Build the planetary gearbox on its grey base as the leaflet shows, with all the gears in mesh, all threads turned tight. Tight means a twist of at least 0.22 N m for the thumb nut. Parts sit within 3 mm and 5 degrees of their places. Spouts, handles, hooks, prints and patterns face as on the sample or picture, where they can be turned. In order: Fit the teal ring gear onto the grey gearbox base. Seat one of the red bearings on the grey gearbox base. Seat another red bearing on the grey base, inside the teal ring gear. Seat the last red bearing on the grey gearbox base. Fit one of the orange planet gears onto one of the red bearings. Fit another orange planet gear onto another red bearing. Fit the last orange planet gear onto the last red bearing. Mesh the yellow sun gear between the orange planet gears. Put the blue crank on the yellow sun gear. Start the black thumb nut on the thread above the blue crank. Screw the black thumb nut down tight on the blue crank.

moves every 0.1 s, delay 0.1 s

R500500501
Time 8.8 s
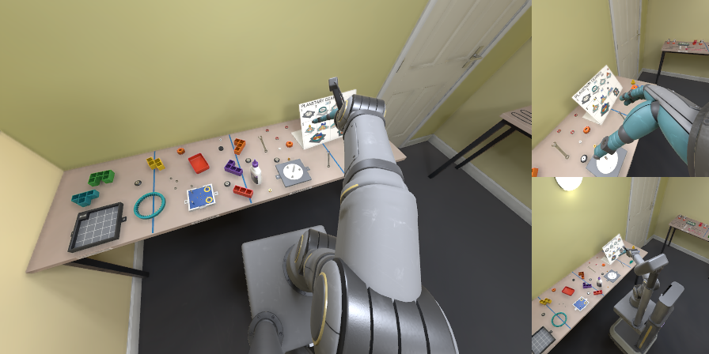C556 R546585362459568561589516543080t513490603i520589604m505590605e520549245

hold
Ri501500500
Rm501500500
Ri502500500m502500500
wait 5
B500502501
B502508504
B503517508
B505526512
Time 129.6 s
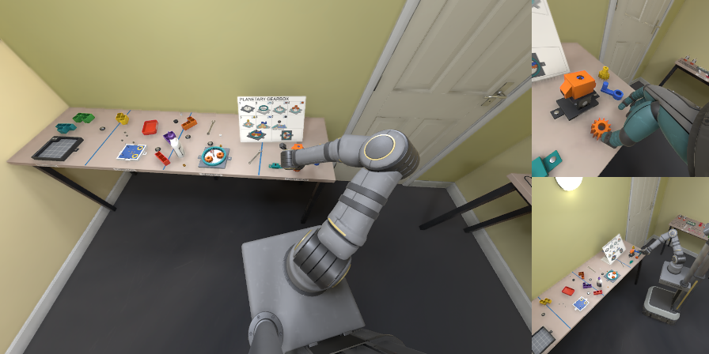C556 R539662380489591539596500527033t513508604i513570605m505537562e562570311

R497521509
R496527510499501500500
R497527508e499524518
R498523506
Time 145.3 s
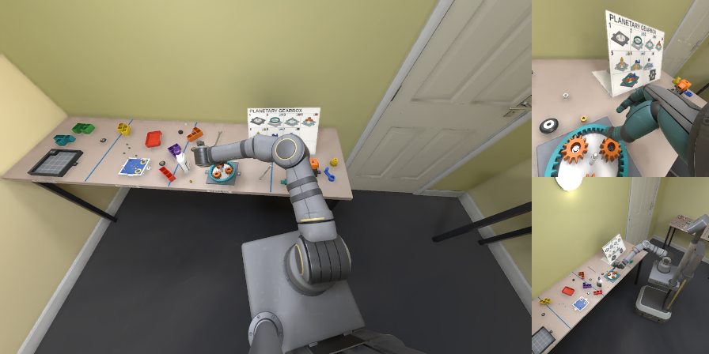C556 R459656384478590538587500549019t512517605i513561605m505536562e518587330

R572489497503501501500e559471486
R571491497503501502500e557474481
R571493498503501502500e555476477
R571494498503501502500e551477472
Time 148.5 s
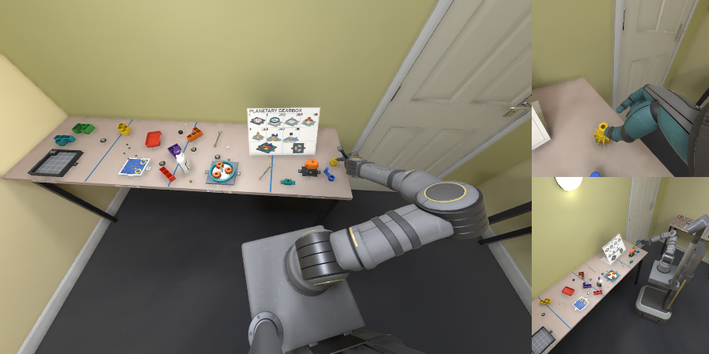C556 R588659387472577557590500544019t512517605i513561605m505536562e585578284

hold
R498504504
R496510508501500500500
R494518513
R492524515501499500500
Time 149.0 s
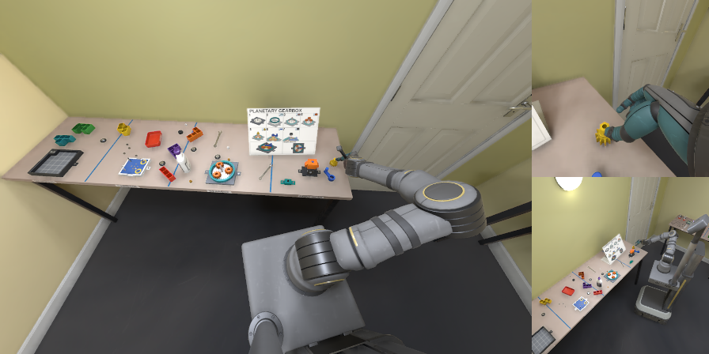C556 R588661388472577558590500544019t512517605i513561605m505536562e586581286

R493525512
R495522508
R497514504
R499507502
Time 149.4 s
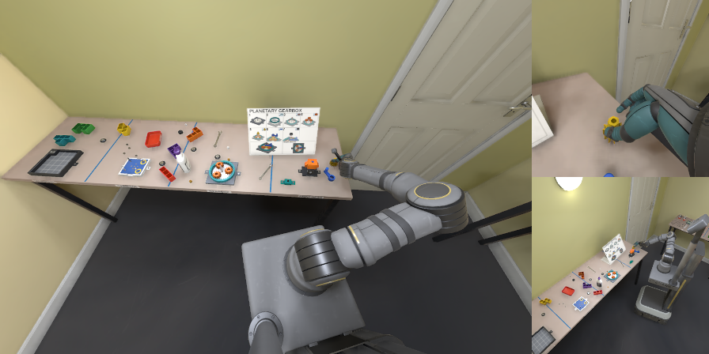C556 R586668392471576558589500545019t512517605i513561605m505536562e588587290

Re502505499
hold
hold
hold
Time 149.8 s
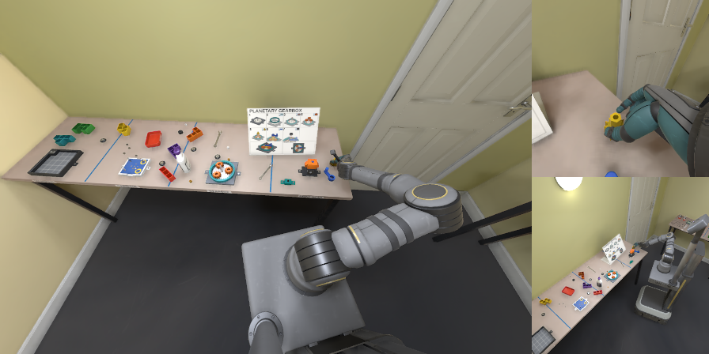C556 R586669392471576558589500545019t512517605i513561605m505536562e588588290

hold
Rt501506500i500495500
hold
Rt500506500i500495500
Rt500505500i500495500
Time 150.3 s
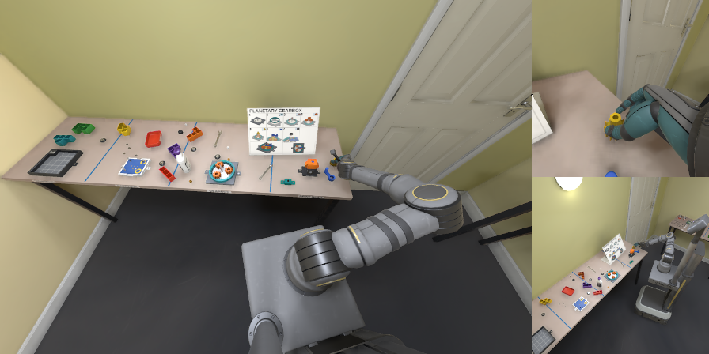C556 R586669392471576558589500545014t513521605i513558605m505536562e588589289

Rt500504500i500495500
Rt500505500i500494500
Rt500505500i501494500
Rt500504499i500496499
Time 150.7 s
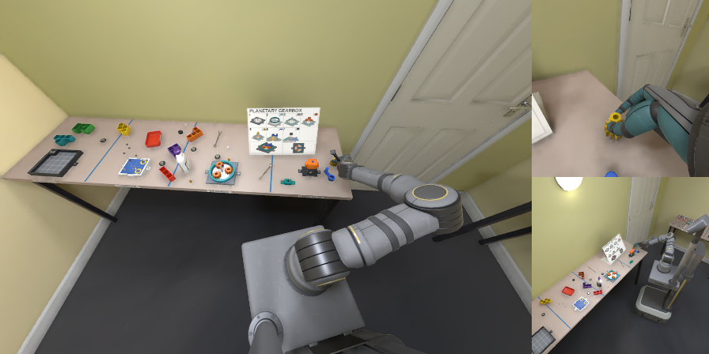C556 R586669392471576558589500545006t513526605i513553606m505536562e588589289

Rt501510496i502490496m500500498
Rt501517493i502484493m500500497
Rt502518493i503483493
Rm500500497
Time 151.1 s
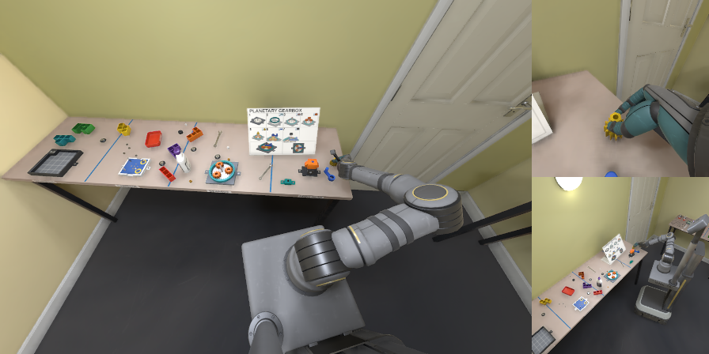C556 R586669392471576558589500545004t513527604i513551605m505537560e588589289

hold
Rm500500497
hold
hold
R499497502m500500498
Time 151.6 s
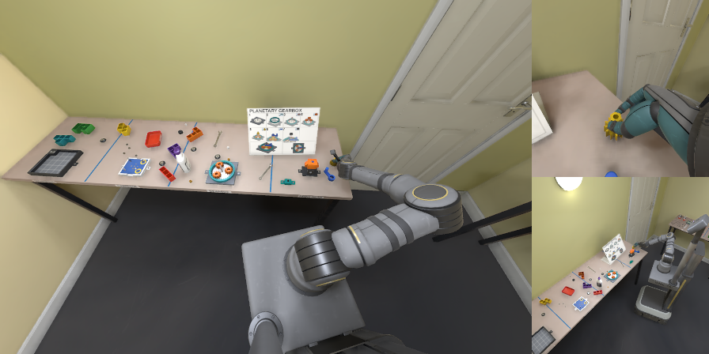C556 R586669392471576558589500545004t513527604i514551605m505537556e588589289

R499493503
R496486506500499500500
R492480507500498500500m500501498
R481472509500496500500
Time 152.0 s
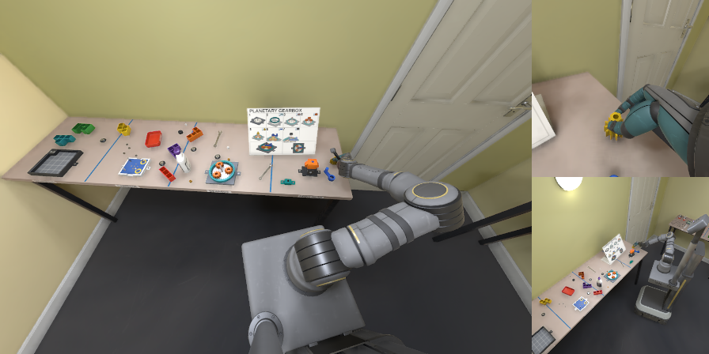C556 R585667393471576558589500545004t513527604i514551605m505537555e587587290

R469466510500493500500
R455464509500491500500e482471506
R444466507500490500500e481472506
R437471504500489500500e481476507
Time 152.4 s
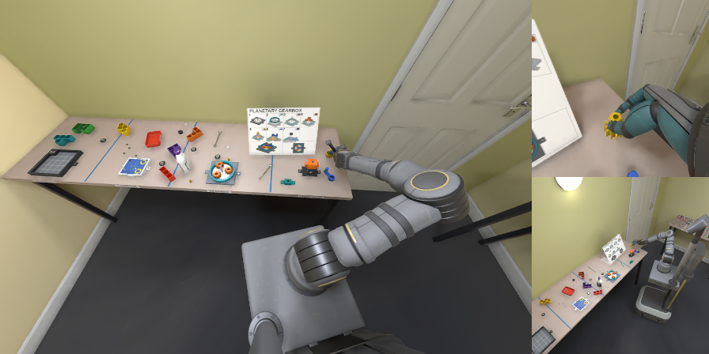C556 R572655396466576555585500553004t513527604i514551605m505538553e581576292

R433476502499489500500e481479508
R431481499499489500500
R430484498500489500500
R429486496500489500500
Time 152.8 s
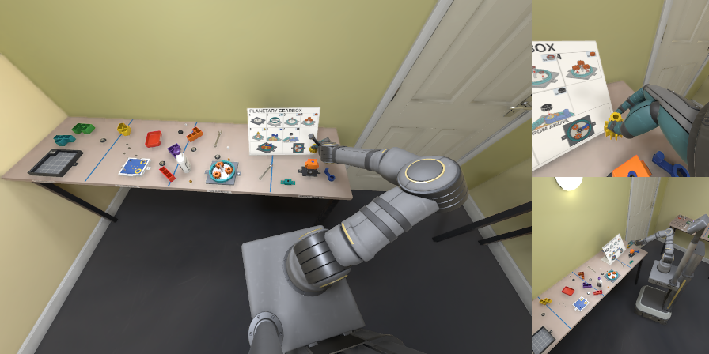C556 R550648396460576550578500563004t513527604i514551605m505538553e575570295

R430488495500489500500e483491513
R430490494500489500500e483493515
R429491494500488500500e484496517
R429493493500488501500e482497519
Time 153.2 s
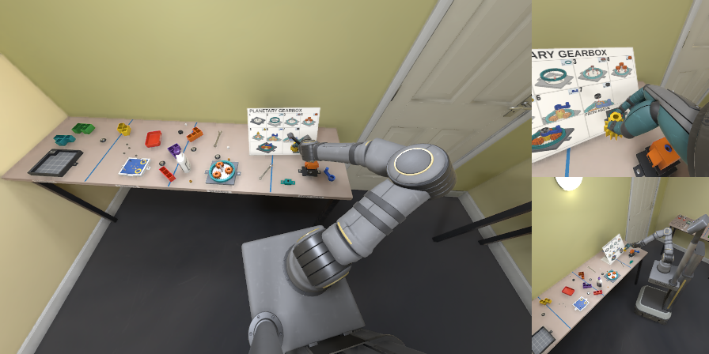C556 R527645395454576545570499572004t513527604i514551605m505538553e570567300

R429494492500488500500e481499520
R429496491500489500500e479501522
R429497490500489500500e478503524
R430499489499489501500e476505525
